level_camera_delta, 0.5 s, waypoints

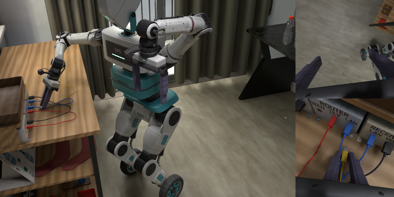R -636 965 1537, -41 87 -28, -56 0 83, 22. L -16 630 1057, 0 100 0, -71 0 71, 128. Base. Camera 991, -2 52 85, 100 4 0

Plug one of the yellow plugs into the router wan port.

R502504502500500500500 L500500500 B500500500
